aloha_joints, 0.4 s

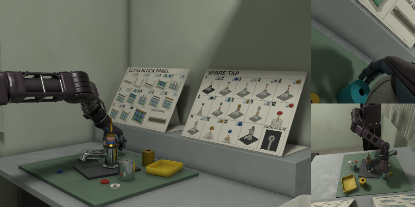R joints 91 3 -116 59 65 -57 84, 645 25 855, 0 0 -100, 98 -19 0, 48, tips 13 9 105, 20 70 105, 5 70 105, -8 35 53, -18 33 47. Torso joints 623. Camera -186 -1143 1202, 67 74 -11, 74 -67 1
[1.584, 0.046, -2.031, 1.038, 1.128, -1.001, 1.465, 0.60, 0.013, 0.009, 0.105, 0.020, 0.070, 0.105, 0.005, 0.070, 0.105, -0.008, 0.035, 0.053, -0.018, 0.033, 0.047, 0.623]

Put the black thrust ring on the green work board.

[1.611, 0.056, -2.016, 1.060, 1.142, -1.023, 1.454, 0.60, 0.013, 0.009, 0.105, 0.020, 0.070, 0.105, 0.005, 0.070, 0.105, -0.008, 0.034, 0.056, -0.018, 0.033, 0.050, 0.623]
